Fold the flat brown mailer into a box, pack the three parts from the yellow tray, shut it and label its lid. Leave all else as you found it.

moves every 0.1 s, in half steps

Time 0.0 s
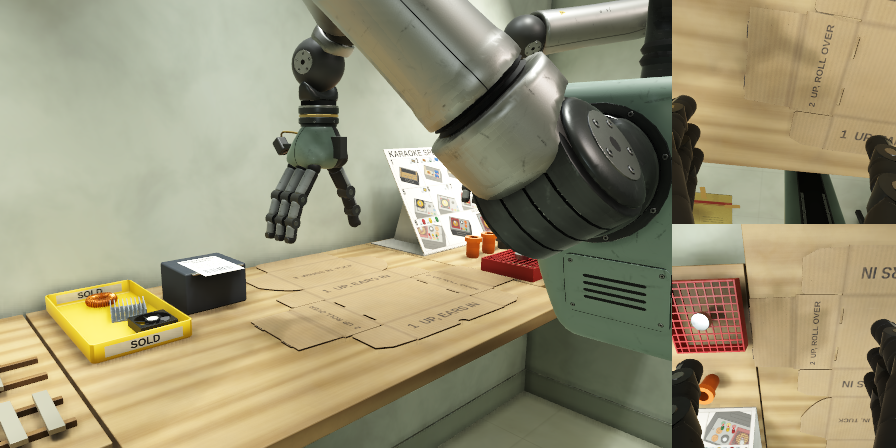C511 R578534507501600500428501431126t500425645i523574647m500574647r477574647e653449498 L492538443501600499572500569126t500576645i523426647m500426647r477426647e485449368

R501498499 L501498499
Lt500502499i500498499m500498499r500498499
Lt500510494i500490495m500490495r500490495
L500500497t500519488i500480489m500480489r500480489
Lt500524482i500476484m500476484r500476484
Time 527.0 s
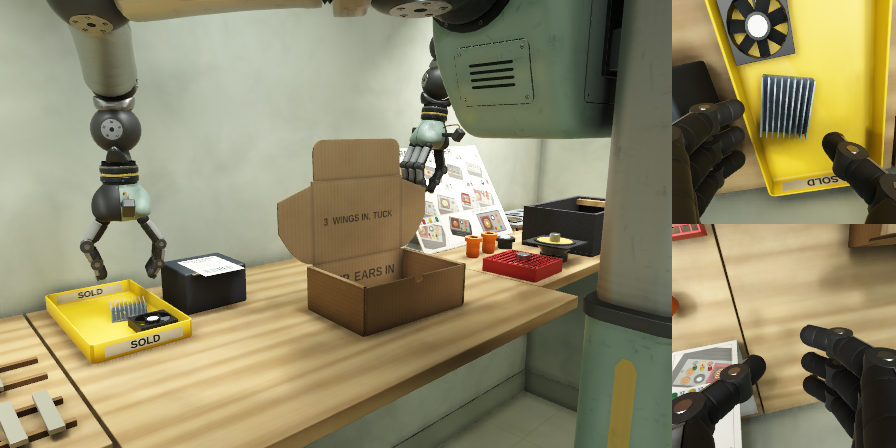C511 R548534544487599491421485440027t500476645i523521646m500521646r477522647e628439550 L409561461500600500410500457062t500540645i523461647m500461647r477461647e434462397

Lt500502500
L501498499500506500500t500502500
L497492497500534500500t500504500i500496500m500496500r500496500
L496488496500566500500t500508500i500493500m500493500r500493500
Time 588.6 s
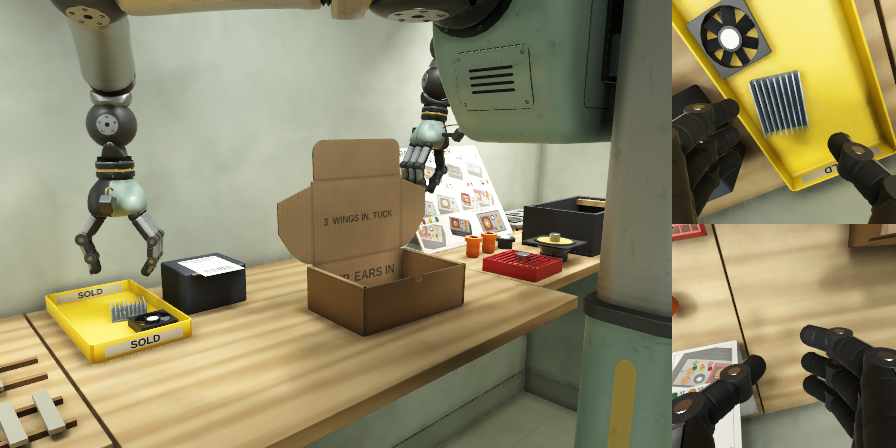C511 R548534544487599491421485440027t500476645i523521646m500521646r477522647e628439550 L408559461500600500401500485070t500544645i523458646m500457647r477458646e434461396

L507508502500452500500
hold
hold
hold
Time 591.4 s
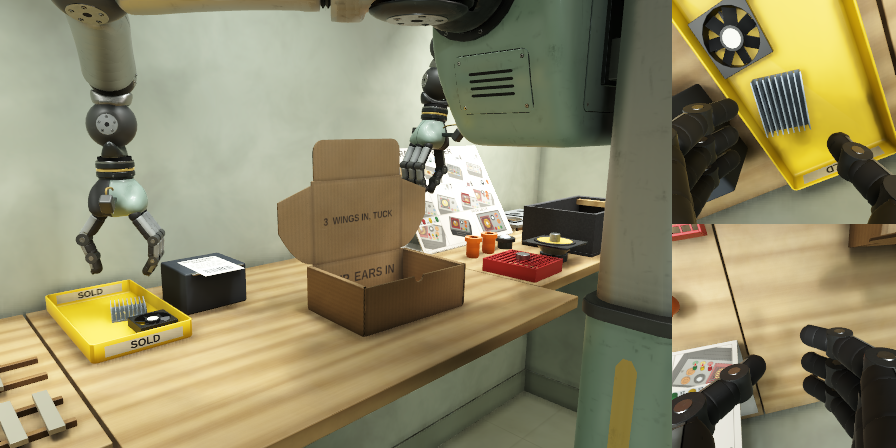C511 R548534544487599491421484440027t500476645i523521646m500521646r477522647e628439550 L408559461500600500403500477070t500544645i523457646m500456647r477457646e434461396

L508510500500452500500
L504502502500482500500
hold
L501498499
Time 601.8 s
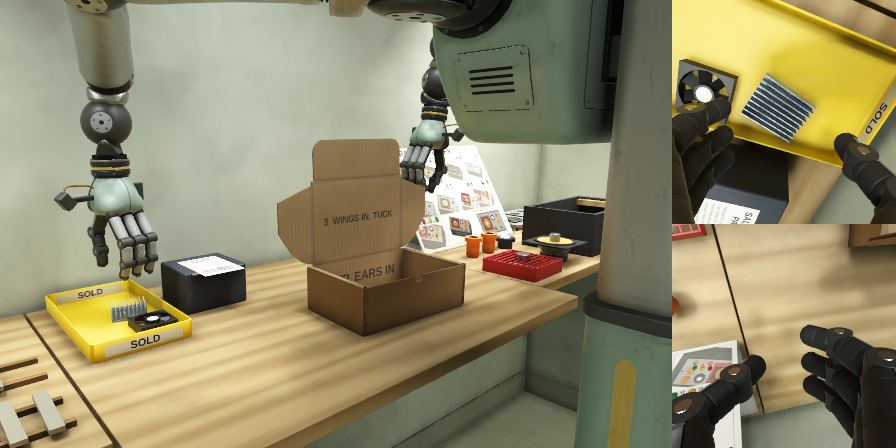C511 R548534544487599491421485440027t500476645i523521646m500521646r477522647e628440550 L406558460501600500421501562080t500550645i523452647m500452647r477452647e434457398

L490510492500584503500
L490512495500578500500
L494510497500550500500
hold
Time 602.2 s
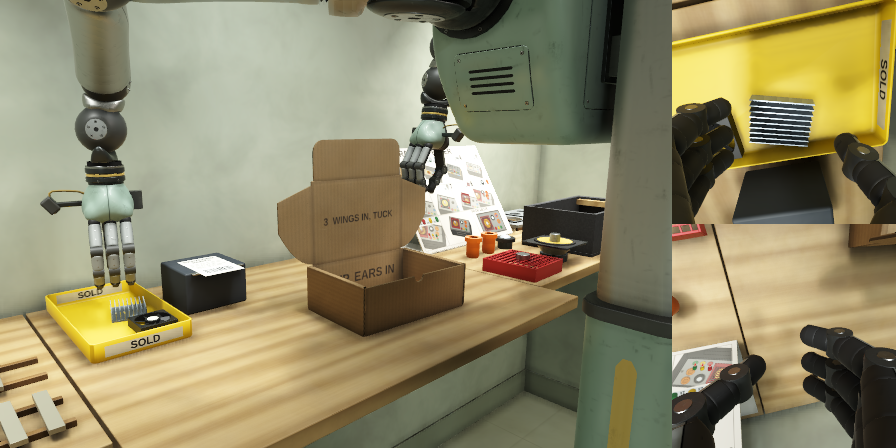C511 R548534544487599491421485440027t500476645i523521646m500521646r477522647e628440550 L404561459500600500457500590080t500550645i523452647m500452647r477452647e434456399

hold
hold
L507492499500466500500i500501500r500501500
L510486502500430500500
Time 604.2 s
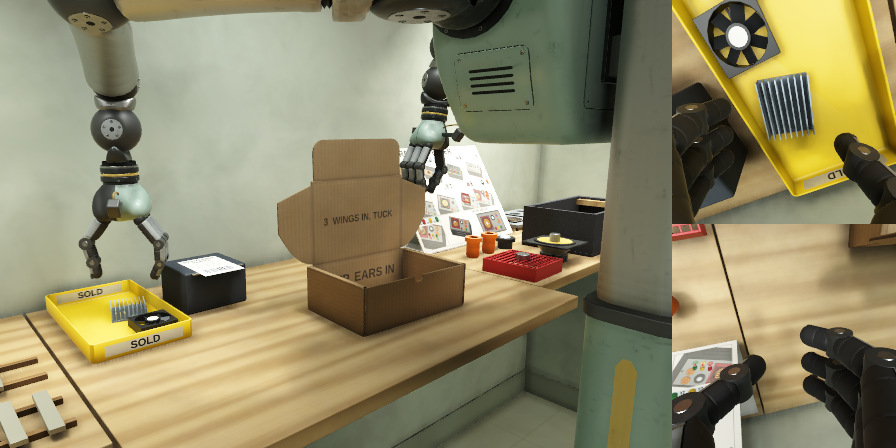C511 R548534544487599491421485440027t500476645i523521646m500521646r477522647e628440550 L409561461500600500401500488080t500550645i523452647m500452647r477452647e434462397

L493498495500584500500e499484511
L493496495501582501500e500486506
L494498497501582501500
L493498495500582500500
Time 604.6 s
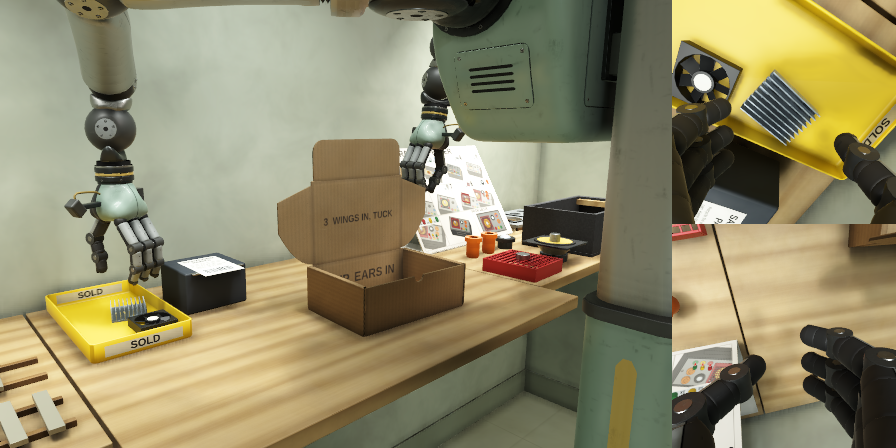C511 R548534544487599491421485440027t500476645i523521646m500521646r477522647e628440550 L407561460500600500413500548080t500550645i523452647m500452647r477452647e434459397

L495500494499582501500
L493496495499582501500
L494498497500578500500
L497498497500548500500
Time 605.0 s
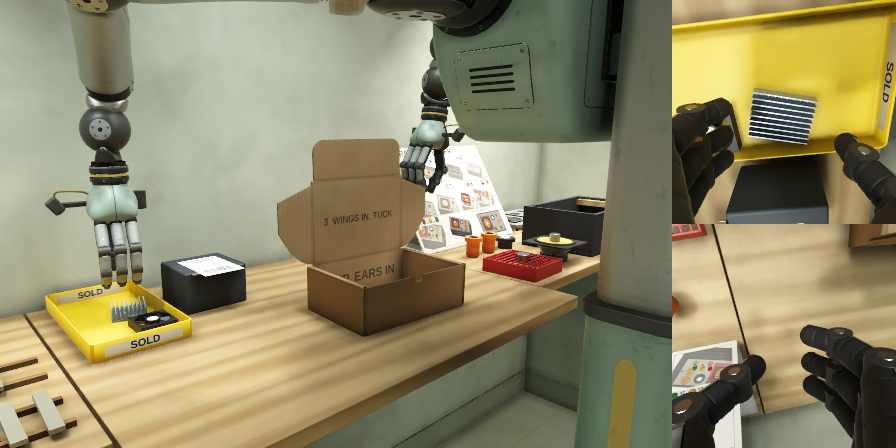C511 R548534544487599491421485440027t500476645i523521646m500521646r477522647e628440550 L405561460500600500453500588080t500550645i523452647m500452647r477452647e434457398

L500498497501518501500
hold
hold
L501530499500500500500
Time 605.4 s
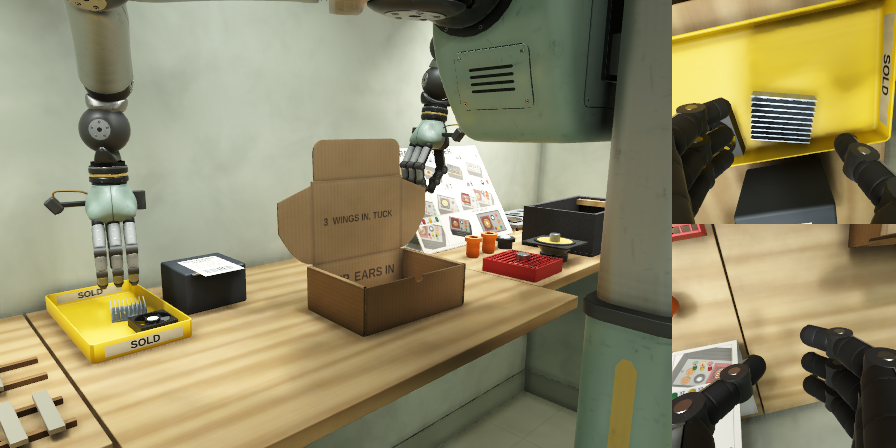C511 R548534544487599491421485440027t500476645i523521646m500521646r477522647e628440550 L405561460500600501456499590080t500550645i523452647m500452647r477452647e434456398

L499560499
L499560499500502500500
L499546499e502518523
L501538499e502518520
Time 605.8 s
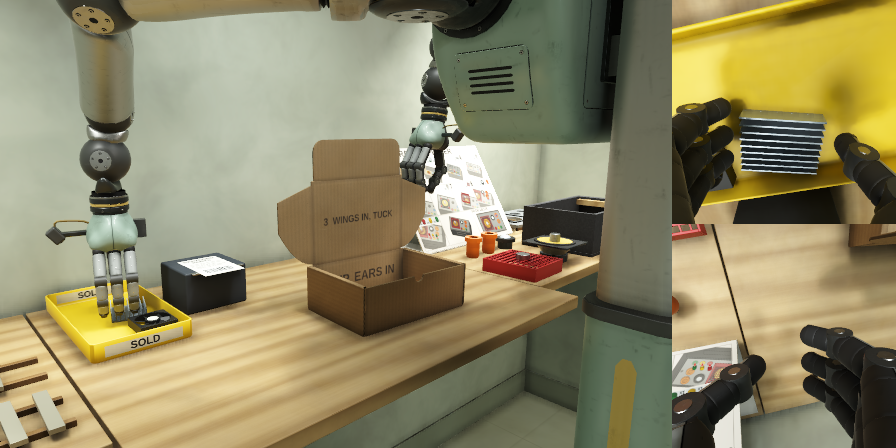C511 R548534544487599491421485440027t500476645i523521646m500521646r477522647e628440550 L405574459500600500457500590080t500550645i523452647m500452647r477452647e434462402

L503532497e502518517
L504518499e501512516
Le501508507
L501502499
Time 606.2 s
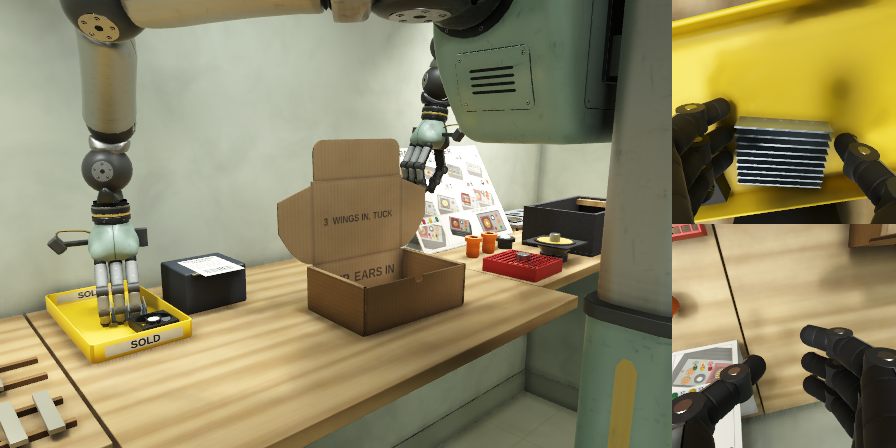C511 R548534544487599491421484440027t500476645i523521646m500521646r477522647e628440550 L405577459500600500457500590081t500550645i523451647m500452647r477451647e434464403

hold
Lt500498500i500502500m500501500r500502500
Lt500495500i500505500m500505500r500505500
Lt500492500i500509500m500509500r500509500
Lt500490500i500511500m500512500r500511500
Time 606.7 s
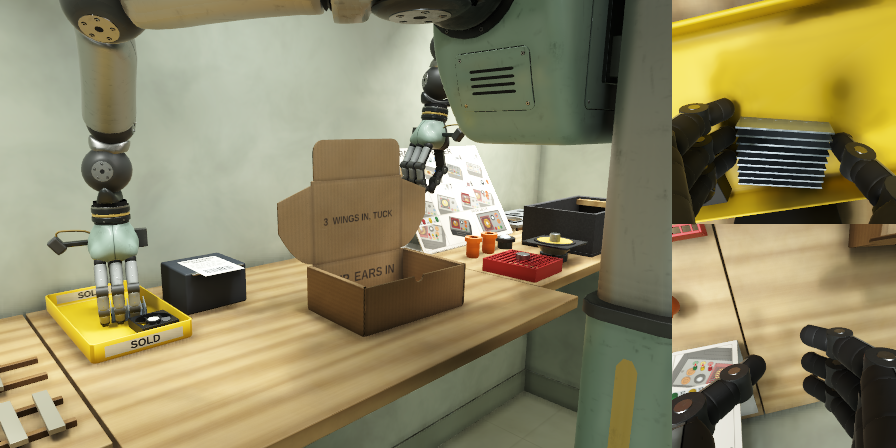C511 R548534544487599491421484440027t500476645i523521646m500521646r477522647e628440550 L405577459500600500457500590074t500546645i523454647m500454647r477454647e434464403

Lt500492500i500512500m500512500r500512500
Lt500504500i500507500m500501500r500502500
Lt500499500i500497500m500502500r500502500
Lt500492499i500496500m500505500r500504500
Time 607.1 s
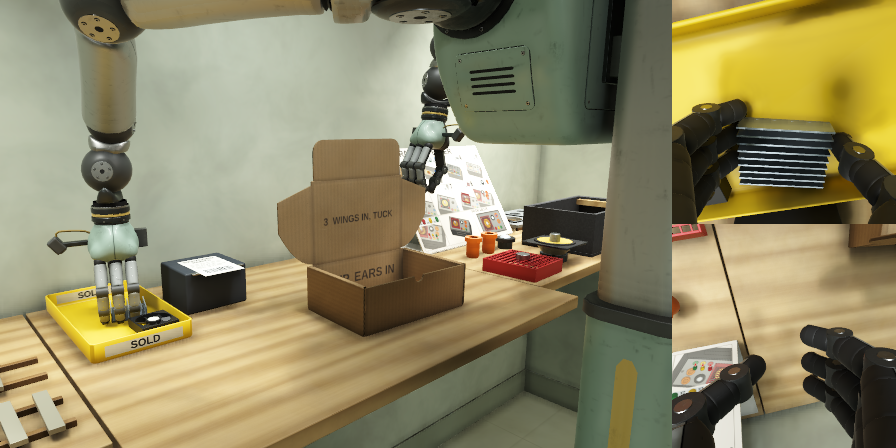C511 R548534544487599491421484440027t500476645i523521646m500521646r477522647e628440550 L405577459501600500457500590070t500545645i523462646m500457647r477458647e434464403

L501498499t500487499i500498500m500507500r500506500
L501478499t500489499i500501500
L501450499t500487498i500508499m500511499r500510499
L501414499r500511499
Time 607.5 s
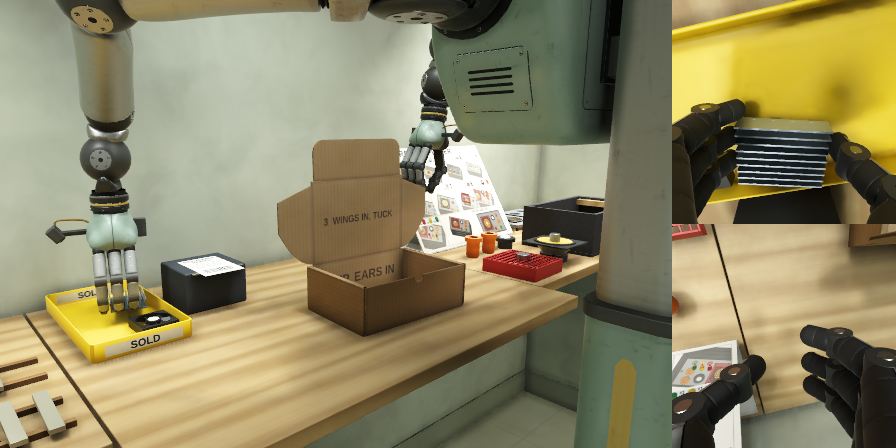C511 R548534544487599491421485440027t500476645i523521646m500521646r477522647e628440550 L405573459500600500457500590068t500542645i523462646m500457647r477458647e434462401

L506398497m500512499
L504428499i500503500
hold
L501498499
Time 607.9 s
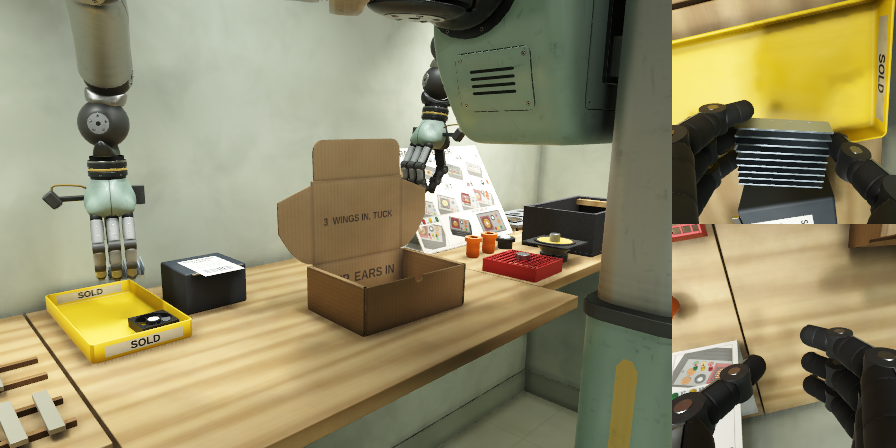C511 R548534544487599491421484440027t500476645i523521646m500521646r477522647e628440550 L405559459500600501457499590067t500542645i523469646m500458647r477458647e434455397

hold
L506492497500498500500
L523456490500484500500
L548424481500472500500
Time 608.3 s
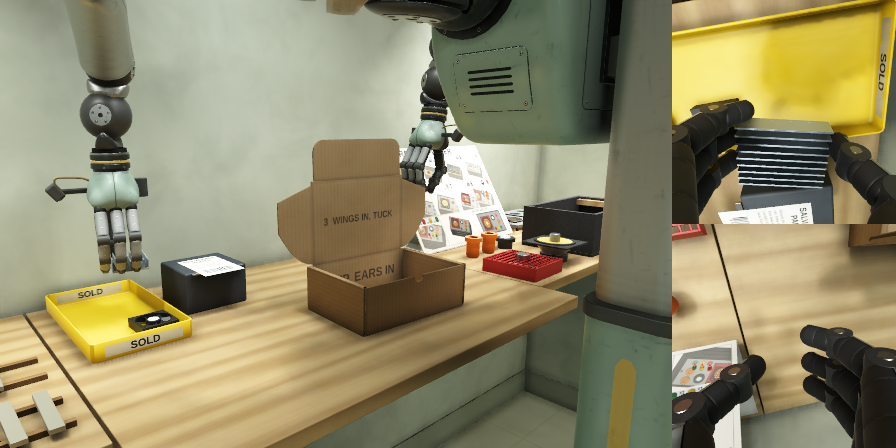C511 R548534544487599491421485440027t500476645i523521646m500521646r477522647e628440550 L408553458500600500450500587067t500542645i523469646m500458647r477458647e434454395

L579438468500470500500e501476442
L604474457500472500500e503490438
L613496454499476499500
L613500454499476499500
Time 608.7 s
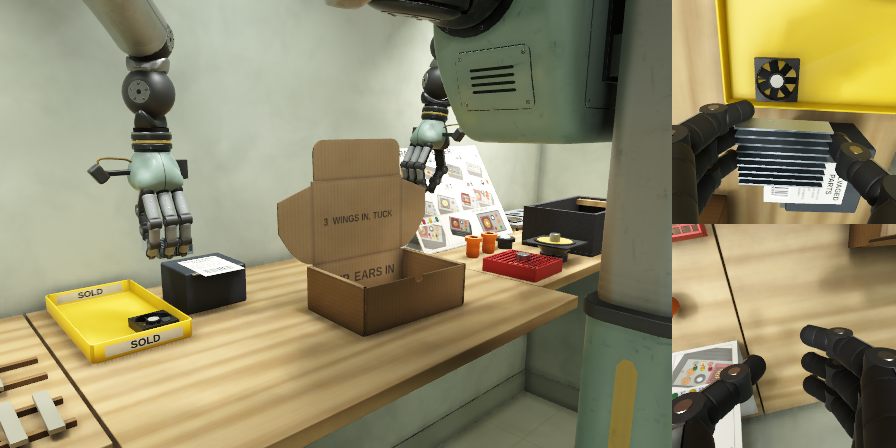C511 R548534544487599491421485440027t500476645i523521646m500521646r477522647e628440550 L430547449499600500434499575067t500542645i523469646m500458647r477458647e434451381

L613500454499476499500
L615500454500476497500
L617500453500476497500e504502475
L617498453499476499500e502498490
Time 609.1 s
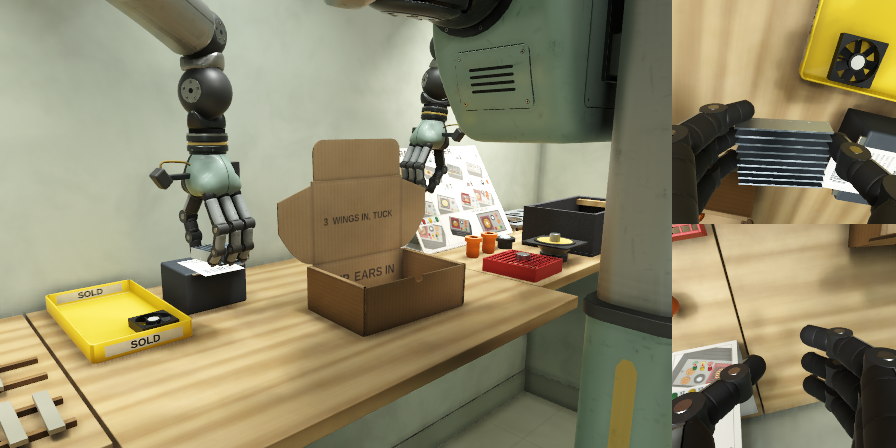C511 R548534544487599491421485440027t500476645i523521646m500521646r477522647e628440550 L454547439500600500421500562067t500542645i523469646m500458647r477458647e436453373

L615498454495476494500e498486507
L615500457489476488500e495486527
L615500468478476482500e489490565
L616500481468474477500e490480604
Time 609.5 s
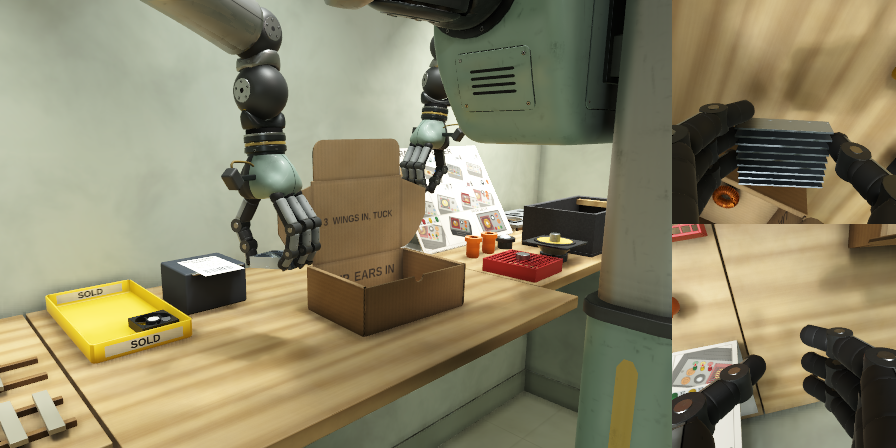C511 R548534544487599491421485440027t500476645i523521646m500521646r477522647e628440550 L479547431510599490412513546067t500542645i523469646m500458647r477458647e435451379

L603500517474478489500e498472643
L594500552484482504500e515476673
L590500575498484513500e533486676
L585500587512484519500e548490665
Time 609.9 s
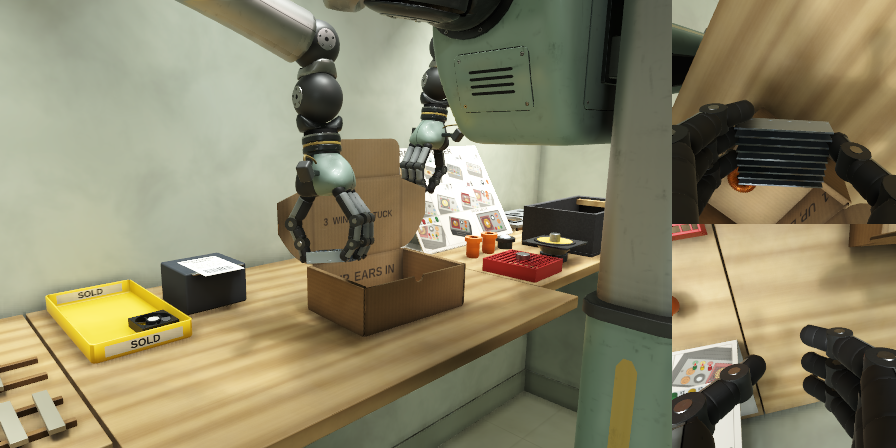C511 R548534544487599491421485440027t500476645i523521646m500521646r477522647e628440550 L499547442508598483406513532067t500542645i523469646m500458647r477458647e437446413

L581500591525482518500
L581500591531482513500
L578500591522484507500
L574502593510484502500
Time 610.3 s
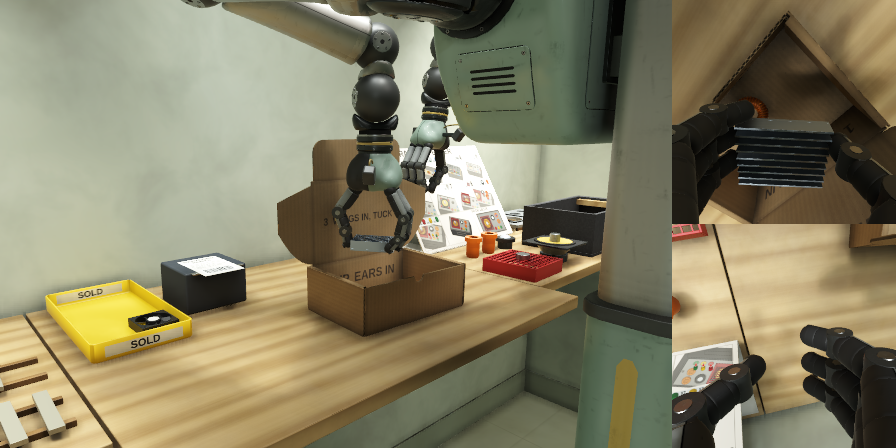C511 R549534544487599491421485440027t500476645i523521646m500521646r477522647e628440550 L514548461500600499403500523067t500542645i523469646m500458647r477458647e451446442

L567516585503484500500e566516581
L558538572503486500500e559526568
L536564546
L513584518501498499500
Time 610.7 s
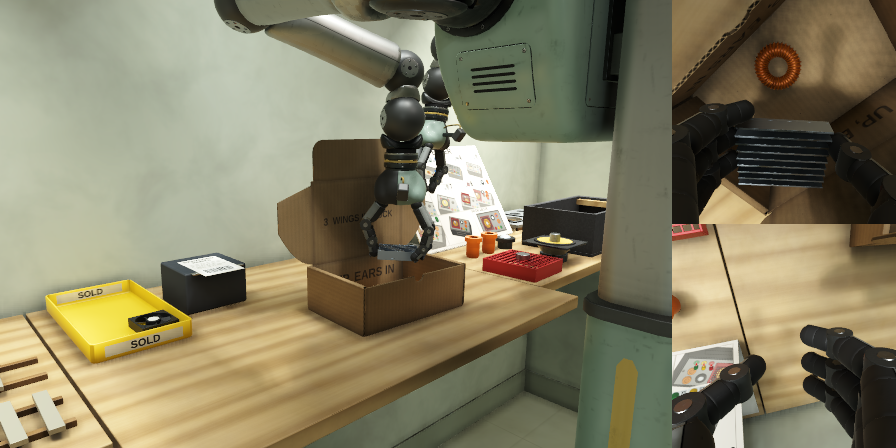C511 R549534544487599491421484440027t500476645i523521646m500521646r477522647e628440550 L527556476499600500401500513067t500542645i523469646m500458647r477458647e464452457

L500592500
L496584496
L496566496
L497548497e500546494
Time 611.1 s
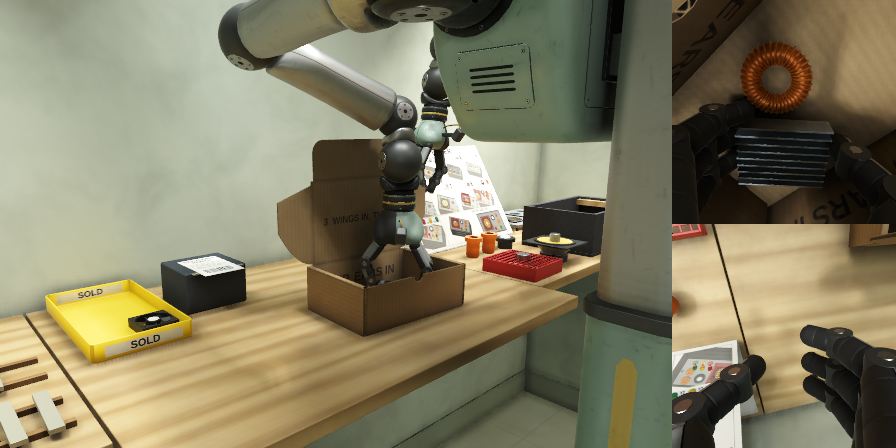C511 R548534544487599491421484440027t500476645i523521646m500521646r477522647e628440550 L527575477500600500401500513067t500542645i523469646m500458647r477458647e465466458

L500526497
hold
hold
hold
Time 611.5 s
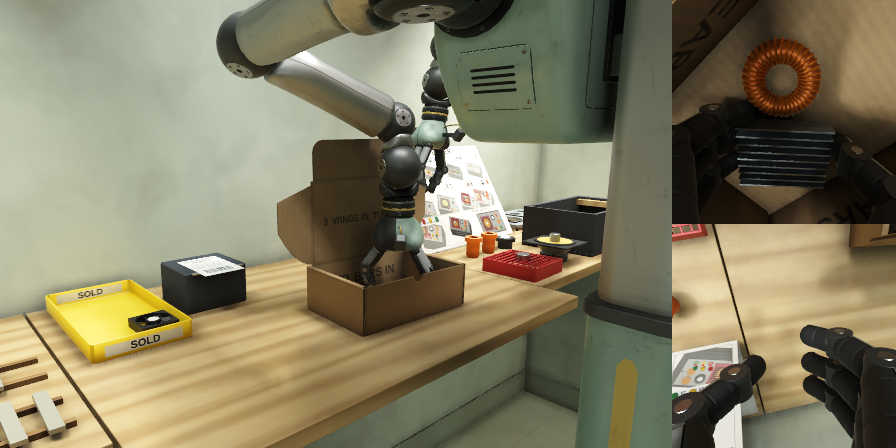C511 R548534544487599491421484440027t500476645i523521646m500521646r477522647e628440550 L527577477501600500401501513067t500543645i523469646m500459646r477459646e465469457

Lt500488499m500508500r500508500
L497502497t500495500m500503500r500503500
L497500497t500501500m500500501r500499500
L499494496i500499500m500499500
L500468497t500501500i500498500
L500436497t500501500m500499500r500499500
